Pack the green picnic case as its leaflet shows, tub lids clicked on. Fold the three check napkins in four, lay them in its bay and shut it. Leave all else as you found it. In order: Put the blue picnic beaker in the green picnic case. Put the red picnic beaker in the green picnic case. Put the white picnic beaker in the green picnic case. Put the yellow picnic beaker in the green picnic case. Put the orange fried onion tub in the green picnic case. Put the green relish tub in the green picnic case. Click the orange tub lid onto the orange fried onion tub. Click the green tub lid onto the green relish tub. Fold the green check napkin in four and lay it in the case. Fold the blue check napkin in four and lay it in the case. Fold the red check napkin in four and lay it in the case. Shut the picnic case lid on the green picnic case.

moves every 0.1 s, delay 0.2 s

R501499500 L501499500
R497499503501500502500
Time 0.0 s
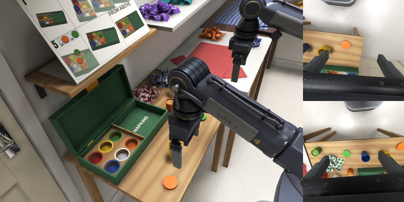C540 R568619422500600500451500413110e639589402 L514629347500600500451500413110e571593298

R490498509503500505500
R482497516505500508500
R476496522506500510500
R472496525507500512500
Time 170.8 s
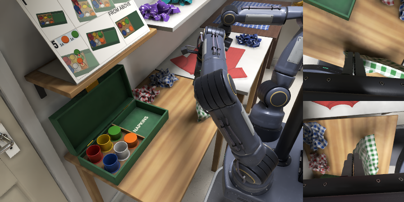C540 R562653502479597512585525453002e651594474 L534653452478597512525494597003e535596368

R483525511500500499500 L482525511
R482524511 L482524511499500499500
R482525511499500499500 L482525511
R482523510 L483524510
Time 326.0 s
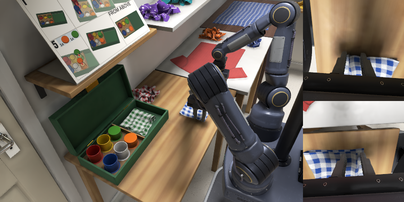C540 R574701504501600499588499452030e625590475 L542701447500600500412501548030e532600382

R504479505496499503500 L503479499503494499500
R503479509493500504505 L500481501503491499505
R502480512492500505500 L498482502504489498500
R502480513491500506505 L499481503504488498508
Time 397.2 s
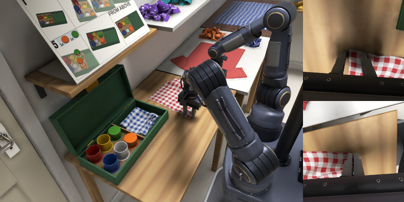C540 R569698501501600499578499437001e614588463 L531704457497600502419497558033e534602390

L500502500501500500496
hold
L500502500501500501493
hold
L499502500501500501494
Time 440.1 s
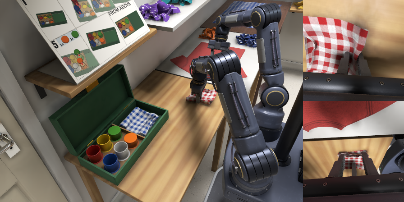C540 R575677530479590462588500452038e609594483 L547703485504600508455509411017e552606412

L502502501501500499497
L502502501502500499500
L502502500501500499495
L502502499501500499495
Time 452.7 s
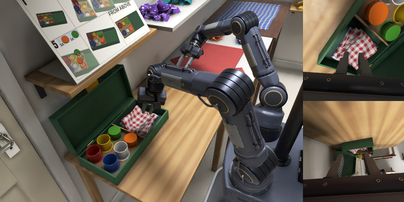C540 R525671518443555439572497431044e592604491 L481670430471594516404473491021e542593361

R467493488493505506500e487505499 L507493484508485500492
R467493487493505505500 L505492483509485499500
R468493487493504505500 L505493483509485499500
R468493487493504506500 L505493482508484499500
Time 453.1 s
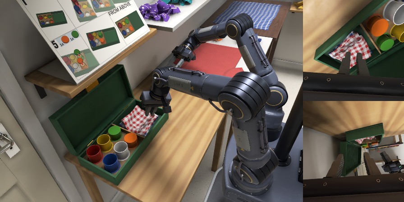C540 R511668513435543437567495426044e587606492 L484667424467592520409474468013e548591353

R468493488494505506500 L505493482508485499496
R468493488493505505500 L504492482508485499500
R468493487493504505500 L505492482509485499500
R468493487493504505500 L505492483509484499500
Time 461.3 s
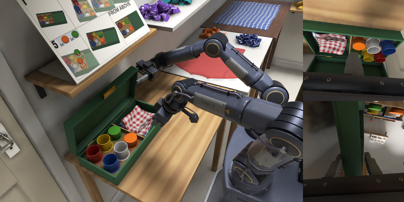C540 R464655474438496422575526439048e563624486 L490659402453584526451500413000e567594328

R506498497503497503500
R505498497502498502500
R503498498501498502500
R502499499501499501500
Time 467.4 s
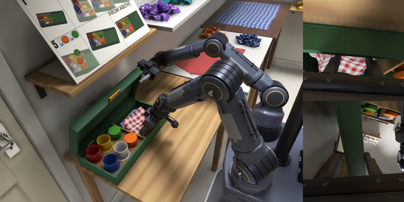C540 R467655473443497418576534445048e563624487 L476697435453584528450500414054e540594375

L503494497
L505487495
L509479493
L510476492499501500495
L511475488
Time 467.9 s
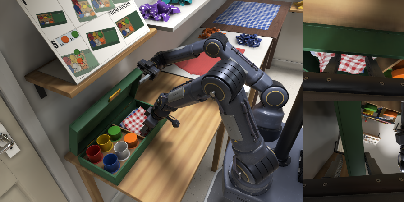C540 R467655473443497418576534445048e563624487 L477695434453584528450500414054e542593372

L510477484500500500485
L510479480500500500500
L508482478500500500484
L508482476
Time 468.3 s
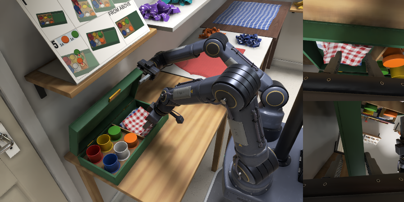C540 R467655473443497418576534445048e563624487 L482685430453584528449500414045e547591361

L508483476500500500491
L508483476
L508483477500500500490
L508483477
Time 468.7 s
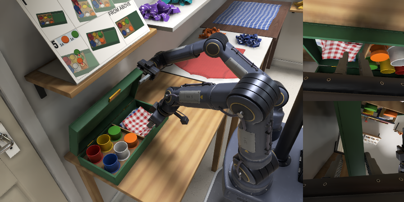C540 R467655473443497418576534445048e563624487 L486677419453584528449500414020e555590346

L508483477499500500496
L508484478
L507486481500500500495
L505490486
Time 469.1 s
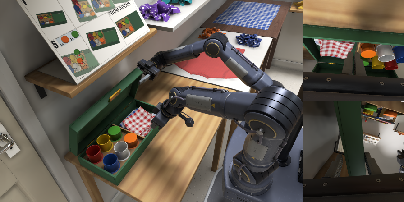C540 R467655473443497418576534445048e563624487 L489670410453584527449499414002e562592334

L503493490
L502496495
hold
hold
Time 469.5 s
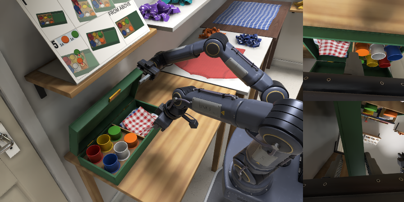C540 R467655473443497418576534445048e563624487 L491667404453584528449500414000e565594329

hold
hold
hold
L501499501
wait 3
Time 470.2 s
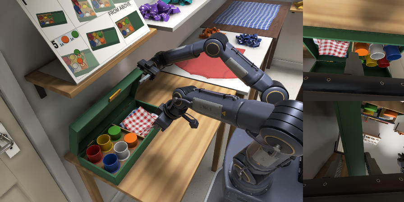C540 R467655473443497418576534445048e563624487 L491666405453584528449500414000e565594330

R502499499501499501500
R504499497503498502500
R506500496504497503500
R507500496504496504500
R507501496504495504500
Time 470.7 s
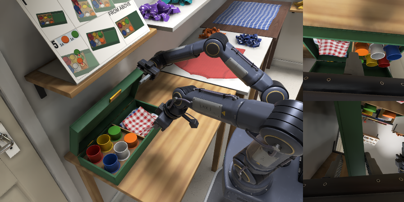C540 R468655472445498417577538448048e563624486 L491666405453584528449500414000e565593330

R507501496505496503500
R507501496505496503500
R507500496505496504500
R507501497504496504500
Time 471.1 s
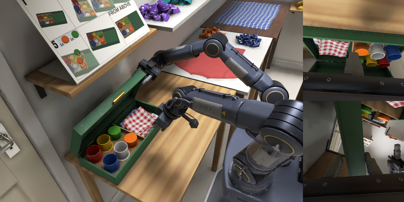C540 R470655471449501414577544455048e563624486 L491666405453584528449500414000e565594330

R507501496505496504500
R507501496505496503500
R506501496505496503500
R506502496504497503500
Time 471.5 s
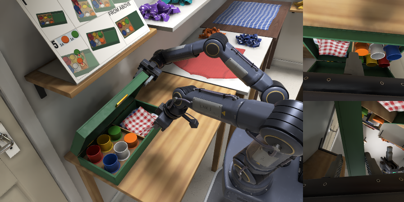C540 R473656469454504411577551462048e563624486 L491666405453584528449500414000e565594330

R506502496504497504500
R506502497504497504500
R506502497505497503500
R506503497505497503500
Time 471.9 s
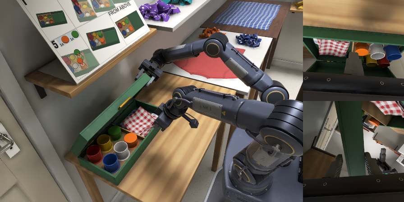C540 R475657468458507409576557469048e563623486 L491666405453584528449500414000e565594330

R506502496505497503500
R506503496504497503500e498499495
R506502496504498503500
R505503497505498503500
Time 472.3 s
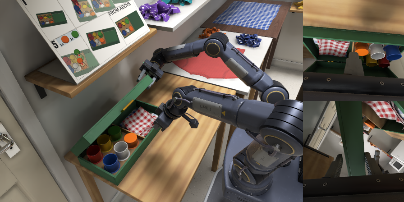C540 R477659467462511408575562477048e563623485 L491666405453584528449500414000e565594330

R505502497505497504500
R506503497505497504500
R506504497505498503500
R505503497505498503503
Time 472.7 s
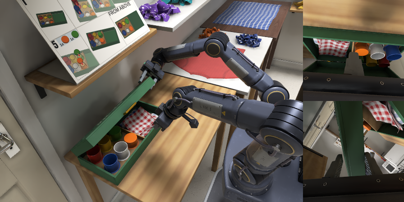C540 R479660465464515408572568483048e563622483 L491666405453584528449500414000e565593330

R505503496505497503500
R505504496505497503500
R505504497505498503500
R505504497505498503500
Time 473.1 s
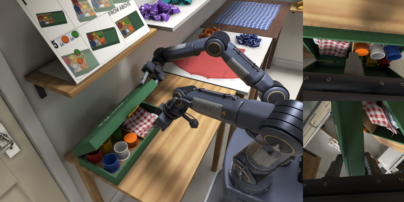C540 R481662464467520408569572491049e563620482 L491666405453584528449500414000e565593330

R505503497505498503500
R505503497505498503500
R505503497505498503500
R505504497505498503500
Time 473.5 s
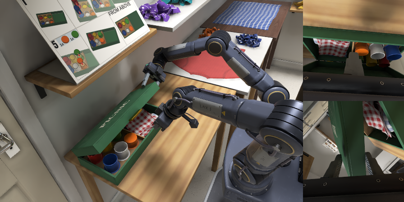C540 R483664463469525408566575498052e564619481 L491666405453584528449500414000e565593330

R504504497505498503500
R504505497505498503500
R504505497504499502500e504498503
R504505497504499502500e511498514
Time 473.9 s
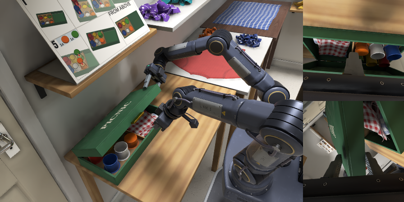C540 R484666462470531410562578506052e565617479 L491666405453584528449500414000e565593330

R504504498504499503500e515498522
R504503498504499503500e515500523
R504503498504499503500e514501521
R504504497504499503500e513503519
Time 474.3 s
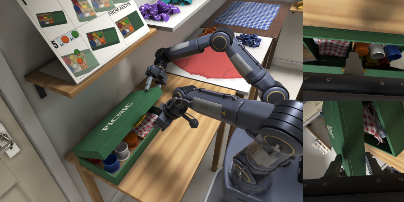C540 R485668461470535411559580511052e568616484 L491666405453584528449500414000e565594330

R504504498505499503500e511503517
R504504498504499503500e510503514
R503504498504499503500e509504514
R503504498504499503500e508504513
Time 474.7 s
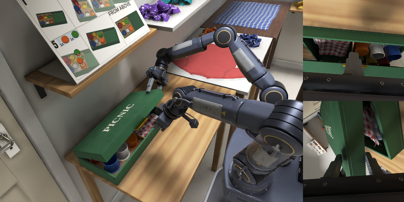C540 R487671460470539413555582517052e574617492 L491666405453584528449500414000e565594330

R503504498504499503503e508504512
R504505498504499503500e508504511
R503504498504499503500e508505511
R503504498504499503500e508506511
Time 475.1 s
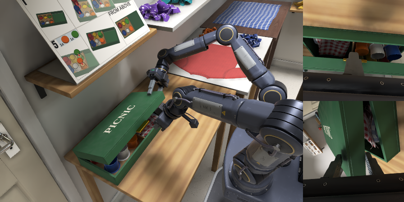C540 R488673459469542415551583523052e577618498 L491666405453584528449500414000e565593330

R503504498504500504500e508505511
R503505498503500503500e507505510
R503505498503500503500e506506510
R503505497504499503500e506506510
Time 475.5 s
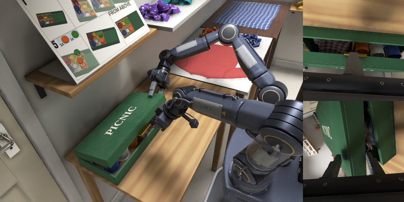C540 R489675459467546417547584528055e581620503 L491666405453584528449500414000e565594330

R503504497504499504500e506506509
R503503498503500503500e505504507
R502503498502500502500
hold
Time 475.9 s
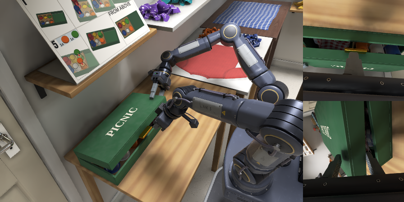C540 R490678458466548419542585533055e583622507 L491666405453584528449500414000e565593330

R501499499
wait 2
R501499499500500501500
R502502499501500502500e503506507
R502504499502500503500e505510510
R502505499502500504500e506511511
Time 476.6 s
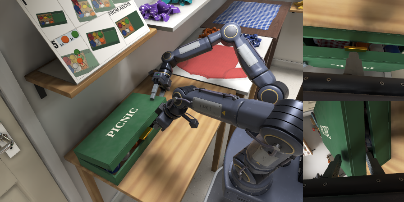C540 R490678458465549420541585534055e584622508 L491666405453584528449500414000e565593330

R502504499502500504500e506510510
R502504499503500504500e506509510
R503504499503500504500e505509509
R503503500502500504500e505508508
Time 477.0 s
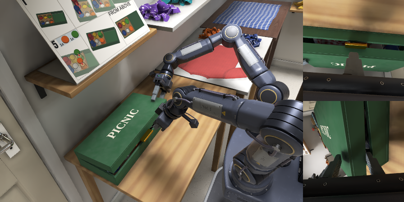C540 R491681458462549422536586537055e587627513 L491666405453584528449500414000e565594330

R502503500
hold
hold
R501503500
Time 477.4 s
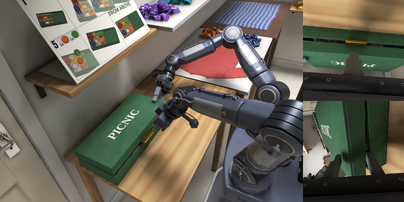C540 R491682458460549423532587539054e588629515 L491666405453584528449500414000e565593330

R502504501501500500500e501505503
Re501507505
R502505501
R502506501e500506504
Re501507504
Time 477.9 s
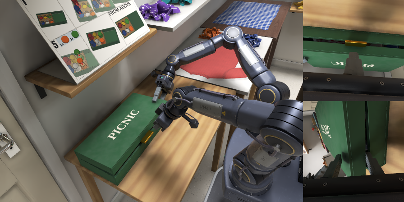C540 R491682458459549423531587539054e589630516 L491666405453584528449500414000e565594330

R502507501501500499500
R502508502e501507504
R502508502501500499500e501508505 L501499500
R500500500500500500500e500500500
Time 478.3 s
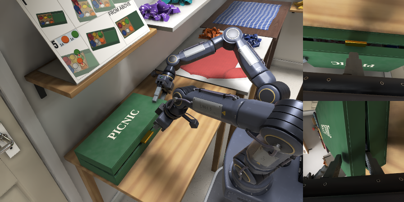C540 R491682458459549423530587539053e590633518 L491666405453584528449500414000e565593330

R500500500501500499500
hold
hold
hold
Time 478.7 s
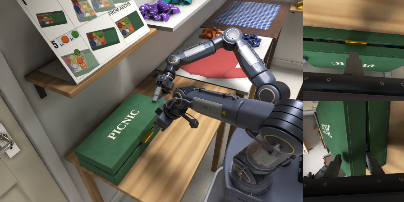C540 R491682458459549423530587539054e590633518 L491667405453584528449500414000e565593330

hold
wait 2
Re500502501
R501501501e501505503
R501501502e501506504
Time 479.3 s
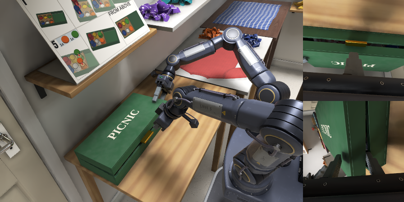C540 R491682458459549423531587539054e589633518 L491666405453584528449500414000e565593330

Re501505503
R502501503e501505503
Re502505503
R502501503e502506504
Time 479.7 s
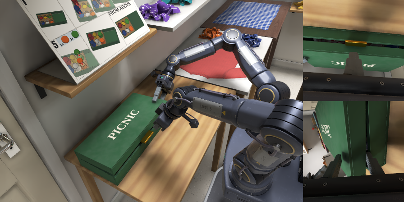C540 R491682458459549423530587539054e590635519 L491666405453584528449500414000e565593330

R502501503e502506504
R502502504e502505503
Re502505503
R502500502e501506503
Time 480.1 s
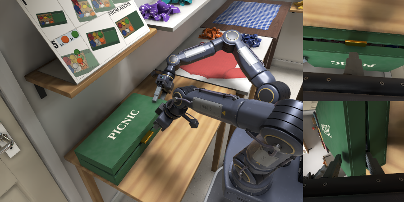C540 R491682458459549423530587539055e590637520 L491666405453584528449500414000e565593330

R502500500e501506503
Re500507503
R501501500
R501501501e500507503
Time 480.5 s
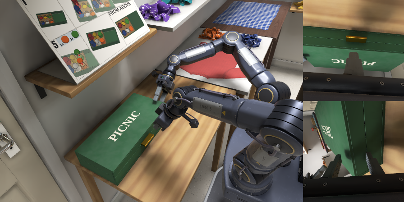C540 R492683459459550423531587540055e591640522 L491666405453584528449500414000e565593330

Re501507503
R501501501
hold
hold
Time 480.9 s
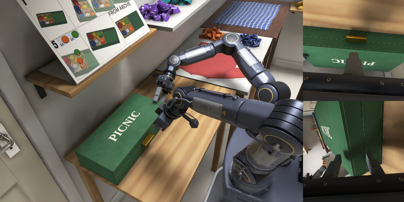C540 R492683460459550423531586540055e591642523 L491666405453584528449500414000e565593330

R504496505501500500503 L503498497500500500510
R508492510 L505496493500500499525
R512488516500500500500 L509493490499500499500
R514486520500500500505 L511491488499500498540
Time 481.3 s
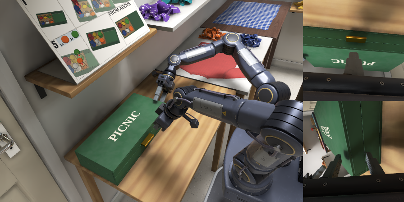C540 R493683461459550424531586540055e592642523 L491666404453584528449500414000e565594329

R516485521 L511492488499500498500
R519486519 L510492488499499498518
R523488516502500498500 L509493489
R526489514504500497504 L507494491499500499505
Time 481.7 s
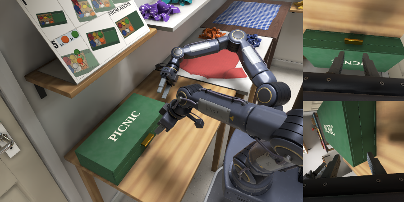C540 R498677469459550424531586540060e598639525 L496663400455585527449500414045e568596324

R527489511505500497500 L506495492
R528490510505500497500 L505495493499500499504
R528490509505500497500 L506495493
R529490509505499497503 L506495492500500499505
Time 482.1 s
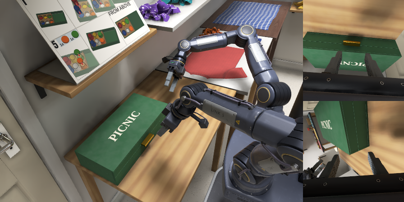C540 R508673476461556427534583545064e608633525 L498661396457586526449500414055e571598320

R529491509505499497500 L506496492500500499500
R529491509505500497500 L505496492499500499505
R529491509505500497500 L505495493499500499500
R528490509505500497500e522488490 L505495493499500499504
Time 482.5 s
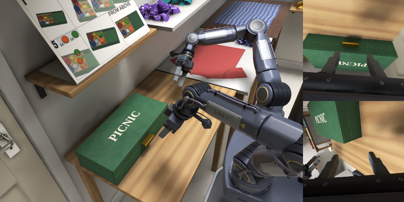C540 R520669480463563431537578551067e618626522 L501659393458587525449500414065e573599317

R525491508504500497500e519492492 L505496493
R522492507504500497503e517495495 L505496494
R517494505503499498500 L504497495500500499500
R513496503502499499500 L503498496
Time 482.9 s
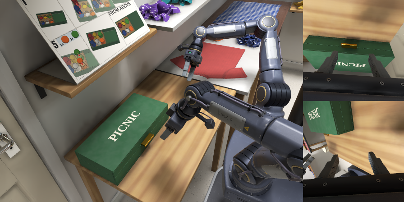C540 R531665484466568436540573556067e628620518 L503657391459588524449500414069e575601315

R507498501
L501499499
hold
hold
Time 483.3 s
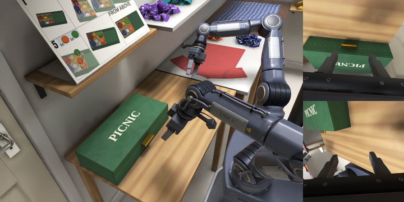C540 R535664486467571437541571558070e632619516 L503657390460588524449500414069e576601314

hold
hold
hold
hold
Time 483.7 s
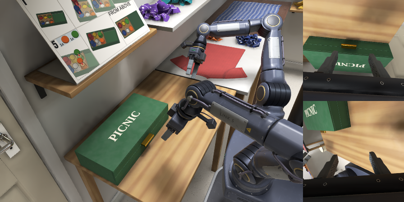C540 R535664486467571437541571558070e632619516 L503657390460588524449500414069e575601314

hold
L501500499
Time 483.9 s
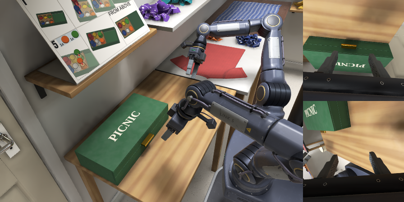C540 R535664486467570437541571558070e632619516 L503657390460588524449500414069e575601314

hold
hold
hold
hold
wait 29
done
